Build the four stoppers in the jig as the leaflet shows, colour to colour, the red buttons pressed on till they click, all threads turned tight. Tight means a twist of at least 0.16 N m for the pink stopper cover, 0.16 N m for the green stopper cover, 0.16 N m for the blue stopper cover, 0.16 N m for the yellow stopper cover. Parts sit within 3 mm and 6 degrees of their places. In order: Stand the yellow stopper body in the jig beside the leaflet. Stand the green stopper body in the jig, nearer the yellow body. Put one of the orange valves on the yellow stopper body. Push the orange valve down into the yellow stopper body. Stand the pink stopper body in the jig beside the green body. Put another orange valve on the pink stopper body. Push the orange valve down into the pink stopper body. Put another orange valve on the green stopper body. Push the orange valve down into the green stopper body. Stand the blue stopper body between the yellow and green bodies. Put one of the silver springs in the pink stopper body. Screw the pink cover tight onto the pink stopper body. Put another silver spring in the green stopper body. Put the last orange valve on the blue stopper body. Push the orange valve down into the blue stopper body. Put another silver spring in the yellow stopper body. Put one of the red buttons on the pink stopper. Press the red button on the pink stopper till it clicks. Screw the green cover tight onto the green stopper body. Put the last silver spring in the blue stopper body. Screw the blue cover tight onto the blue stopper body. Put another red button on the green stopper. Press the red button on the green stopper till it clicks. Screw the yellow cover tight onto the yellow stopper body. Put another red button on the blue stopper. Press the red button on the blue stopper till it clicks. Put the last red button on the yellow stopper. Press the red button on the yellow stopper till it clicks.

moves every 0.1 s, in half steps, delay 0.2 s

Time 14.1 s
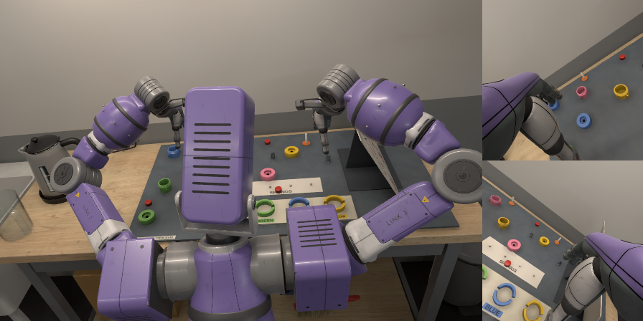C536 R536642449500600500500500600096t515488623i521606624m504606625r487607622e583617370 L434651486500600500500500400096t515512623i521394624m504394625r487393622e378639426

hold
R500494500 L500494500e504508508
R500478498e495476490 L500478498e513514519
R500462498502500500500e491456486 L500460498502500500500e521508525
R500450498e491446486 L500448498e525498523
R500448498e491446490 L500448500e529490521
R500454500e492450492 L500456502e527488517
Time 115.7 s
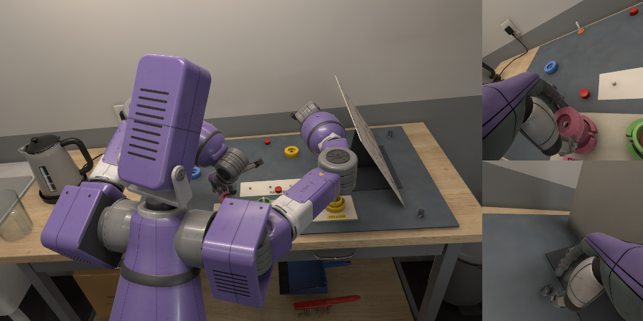C536 R556702514500600500584500554024t515527624i524566625m506566625r490540566e542652424 L466696459500600500553500415046t515483624i524422625m507422625r490457556e417623468

L500510500e504498498
L500510500
L500512500
L500510500
L500506500
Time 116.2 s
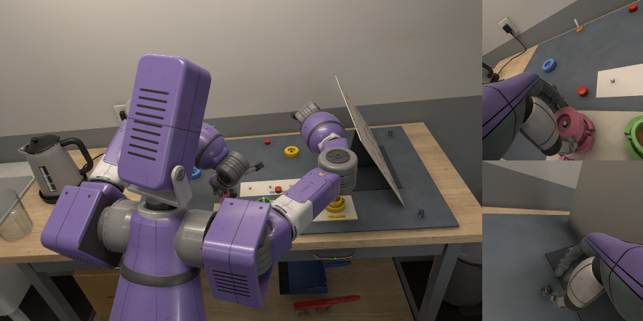C536 R556702514500600500584500554024t515527624i524566625m506566625r490540566e542652424 L466699459500600500553500415046t515483624i524422625m507422625r490457556e418622468

hold
hold
L500504500498544500500t502480496i498510499
L500502500498588500500t502478495m499511497
L498502500500606500500e425486514
R500500500 L498504500500606500500i499511498m500511497
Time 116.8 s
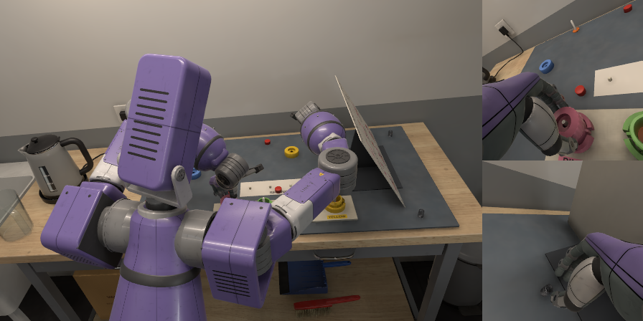C536 R556702514500600500584500554024t515527624i524566625m506566625r490540566e542652424 L466700459500600500543500409046t515483624i524422625m507422625r490457556e416622468

L500504500500608500500e398498511
L500504500500610500500
L500502500500610500500e388510500
L498502500500606500500
L498504500500594500500e427500488
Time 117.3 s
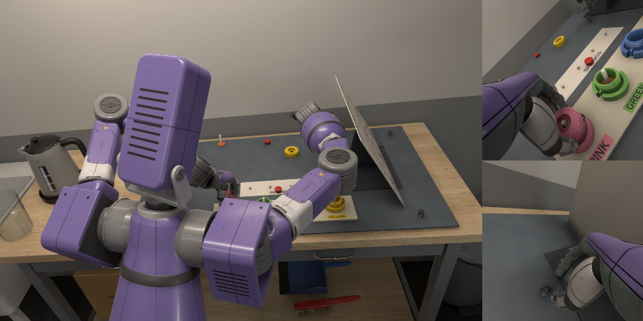C536 R556702513500600500584500554024t515527624i524566625m506566625r490540566e542652424 L466700459499600500447500415046t516484624i523423625m506422625r490457556e392621471

L500504500498582500500e463480484
L500504500498576500500t500478495i499510499e491460480
L500502502500564498500
L502502502500554498500e492512504
L502502502500550500500e477564523
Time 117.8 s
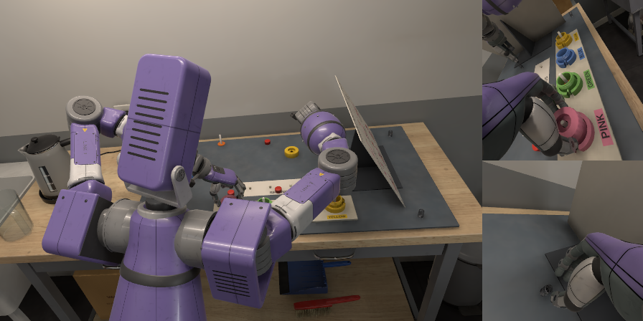C536 R556701514500600500584500554024t515527624i524566625m506566625r490540566e542652424 L466700459499600500401499484046t516483624i524423625m506422625r490457556e377617468

L500504502500552500500e475590529
L502504502498568500500e484616533
L500502502498586500500e510618530
L500504502498596500500
L502504500500602500500
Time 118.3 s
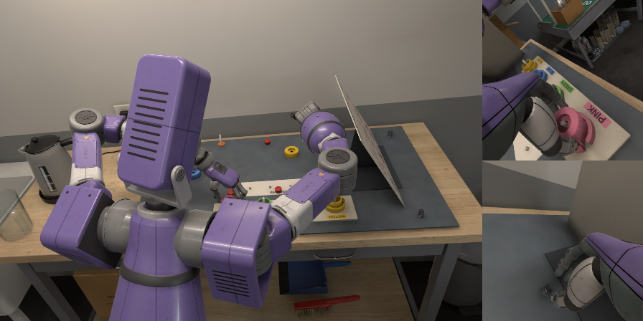C536 R556701513500600500584499554024t515527624i524566625m506566625r490540566e542652424 L466700459499600501407499536046t516484624i524423625m506422625r490457556e373633473

L500504500500608500500
L500504500500608500500e593516509
L502502500500608500500t499478495
L502502498500610502500e598496495
L502504498500606502500e594488489
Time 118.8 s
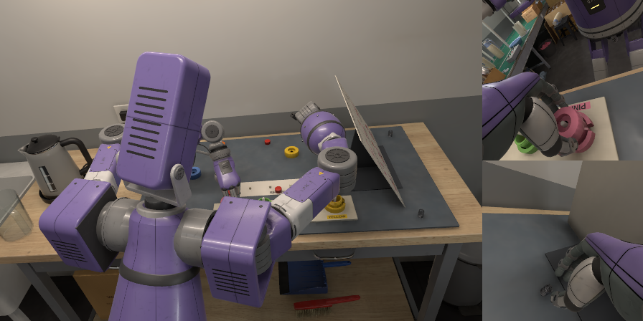C536 R556702514500600500584500554024t515527624i524566625m506566625r490540566e541651424 L466700459500600501466500594046t516483624i524423625m506422625r490457556e391647477

L500504498500608502500
L500502498500610500500e577472480
L502502498502608500500e569442474
L500504498502580502500
L500502500500536502500e516506495
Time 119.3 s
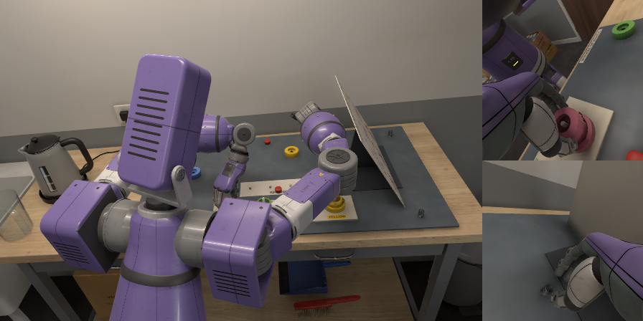C536 R556702514500600500584500554024t515527624i524566625m506566625r490540566e542651424 L466700459501600499569500572046t514484624i524423625m506422625r490457556e414644474

L500502500e500530504
L500504500500524500500t500489498i499505499m500505499e506528502
L500502498500568500500t501500500i500501500m500501500e514504495
L500502498502572500500t500501500i500499500m500499500e518482491
L500500500t499501500i500498500m500498500
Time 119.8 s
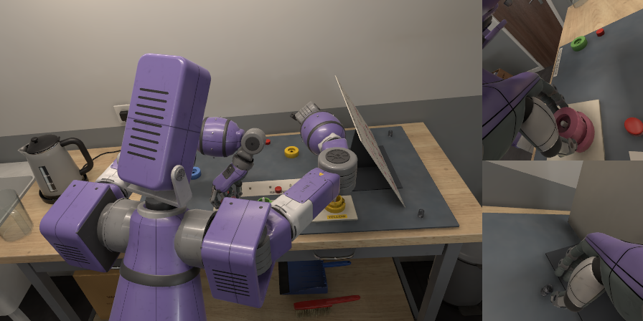C536 R555702514500600500584500554024t515527624i524566625m506566625r490540566e542652424 L466700459500600499593500537046t514484624i524423625m506422625r490457556e420643472

L502500500500482500500t499501500i500497500m500497500
L500502500500430500500t499502500i500497500m500497500
L500500500500400500500t499503500i500497500m500496500e469510512
L500500502500392500500t500503500m500498500r500501502
L500498502500394498500r500501505e443504517
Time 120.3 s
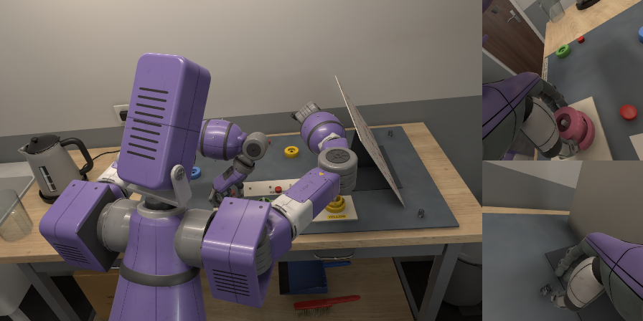C536 R556702513500600500584500554024t515527624i524566625m506566625r490540566e541651424 L466701459500600500596500529053t515487624i524419625m506419625r490457556e421643472

L498500500500392498500r500501505
L498500500500392500500r500501506e417502516
L498500500498390500500r500501505
L498498500500390498500r500501504e398492505
L498496500500394498500t500499500
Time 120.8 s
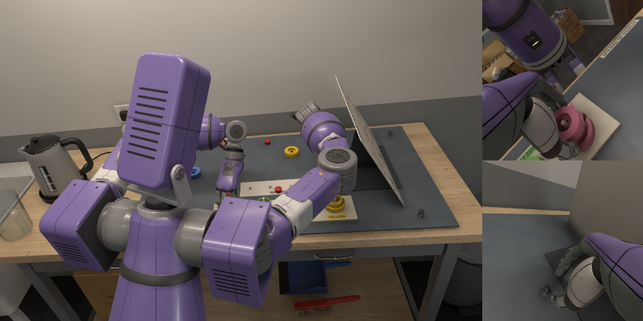C536 R556702514500600500584500554024t515527624i524566625m506566625r490540566e542652424 L466701459500600501525499597057t515490624i524418625m506417625r490459562e404644476

L500500500500392498500r500500501e405476491
L500502500500390498500
Re500500502 L498498500500400498500e431452480
L498498498500414498500
L500500498500422498500
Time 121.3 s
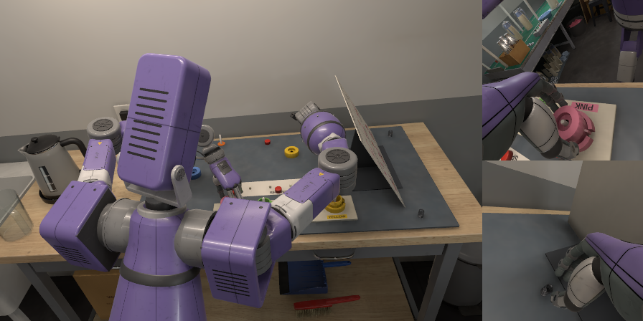C536 R556702514500600500584500554024t515527624i524566625m506566625r490540566e542652424 L466701459499600501429499571057t515489624i524418625m506417625r490460566e379639475

L502500498500430500500e501420476
L500500498500438500500
L498500496500444500500e507466488
L500500496498444500500e492522506
L500500500500432500500e495550518
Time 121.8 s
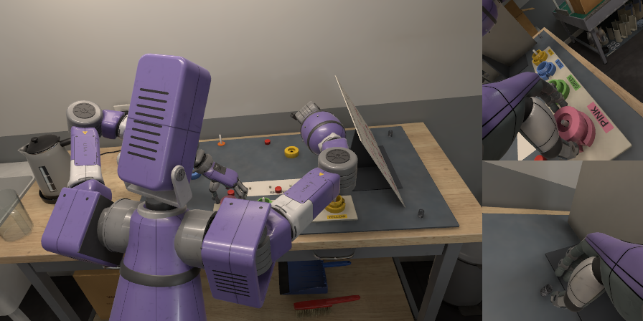C536 R556702514500600500584500554024t515527624i524566625m506566625r490540566e542652424 L466701459499600501400499508057t515489624i524418625m506417625r490460566e375621469

L500498504500416500500
L504498502502402498500
L504500500502398498500e589500513
L502500500502390500500
L502500502500390500500e620494500
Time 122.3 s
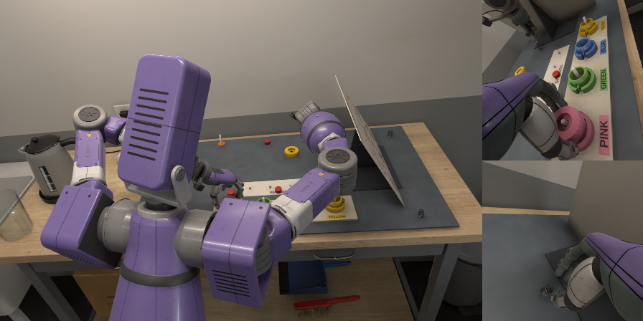C536 R556702514500600500584500554024t515527624i524566625m506566625r490540566e542652424 L465700459499600499413499450057t515489624i524418625m506417625r490460566e379628472

L500500500500392502500
L500500500500390502500e606508489
L500502498500388502500e593512485
L500500498500390502500e581492476
L500500498500412502500e561476473
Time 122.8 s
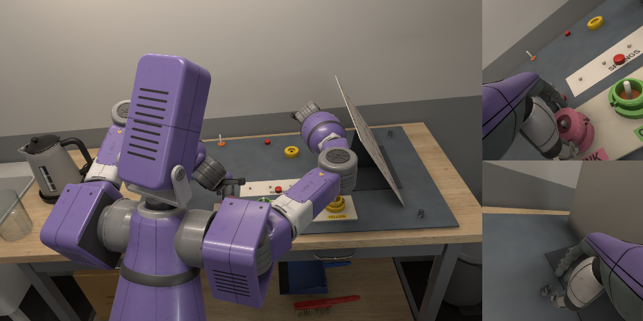C536 R556702514500600500584500554024t515527624i524566625m506566625r490540566e542652424 L466700459501600499506499400057t515489624i524418625m506417625r490460566e408628472

L500500500500456502500
L500500500
hold
L500500500500500500500
hold
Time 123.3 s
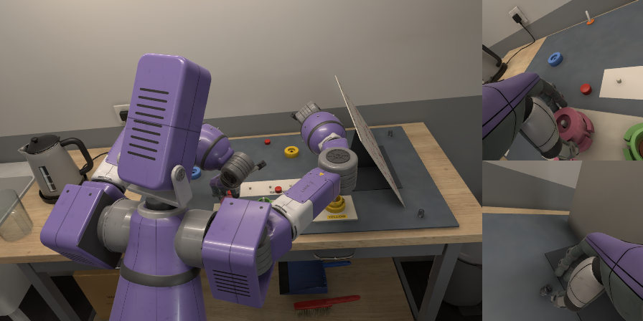C536 R556702513500600500584500554024t515527624i524566625m506566625r490540566e542652424 L466700459500600500563500422057t515489624i524418625m506417625r490460566e420625468

hold
L500500500500504500500t500495500i500505500m500505500
L500500500500514500500m500510500
L500502500500550500500t500495500i500505500m500504500
L500502500500588500500t500500501i500505500m500499500e454478506
L498502498500606500500t500495500i499502500m500502500
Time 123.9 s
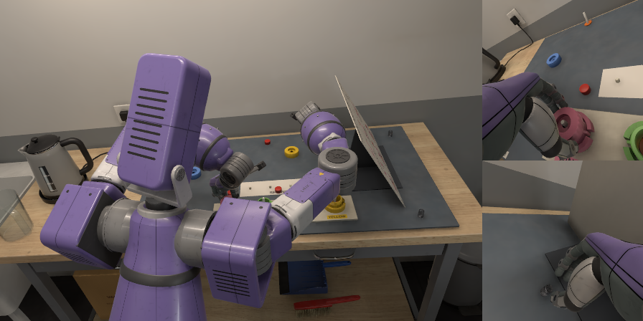C536 R556702514500600500584500554024t515527624i524566625m506566625r490540566e542652424 L466700459500600500559500420050t515486624i524421625m506421625r490460566e419625468

L498502498500608500500t501487498i499505499m500507499r500500498
L500500498498608500500t501478496i499509498m500510498r500500497e399496513
L500500500498610500500t501479496i499511498m500511497r500500497
L500500500500610500500t501479496i499513498m500512497r500500497e384506502
L498500500500606500500r500500497
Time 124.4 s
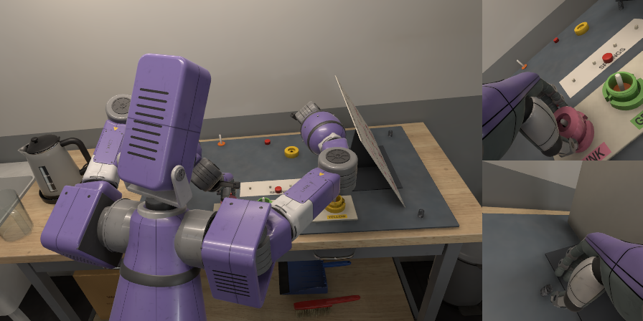C536 R556702514500600500584500554024t515527624i524566625m506566625r490540566e542652424 L466701459499600500472500404047t515484624i524422625m506422625r490460564e400622471

L498502500498600500500r500500497e419496486
L498502500498594500500r500499497
L500500500498580500500e487458479
L500500500498562498500r500499498
L500500502500550498500e500498498
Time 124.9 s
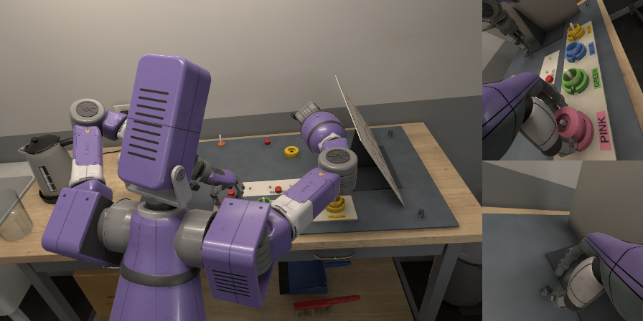C536 R556702514500600500584500554024t515527624i524566625m506566625r490540566e542652424 L466701459499600501404499471046t515484624i524423625m506423625r490459559e377621469

L502500502500548500500t501478496r500499498e483550519
L502502502500554500500e475588529
L500502502500568500500e486616533
L500500500500580500500e504618530
Re500500502 L498502500500590500500
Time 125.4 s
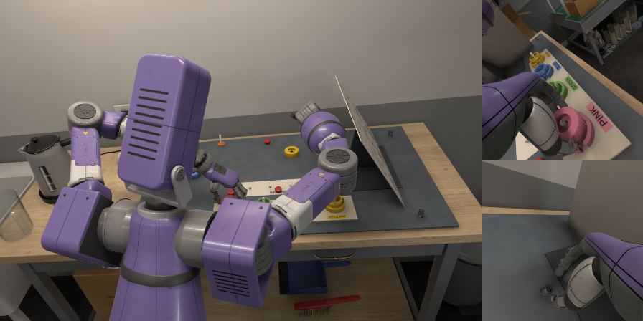C536 R556702514500600500584500554024t515527624i524566625m506566625r490540566e542652424 L466701459500600501403500522046t515484624i524423625m506423625r490458556e374626471

L500502500500600500500
L502500500500606500500
L500506500500610502500
L502502500502610500500e600512503
L502500500502612500500e606494497
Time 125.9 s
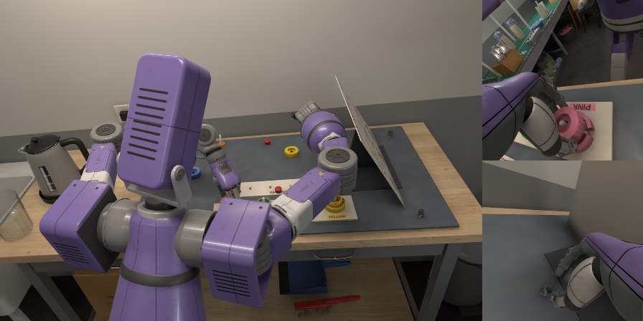C536 R556702513500600500584500554024t515527624i524566625m506566625r490540566e542651424 L466701459501600500454500589046t515484624i524423625m506423625r490458556e385646477

L502500500502612502500e600484489
L502500500504608502500
L502500500504608502500e579470480
L500502500504610502500t501479496i499510499m500510498r500499500e573442474
L500500502504610502500t500490498i500505499m500505499e555446475
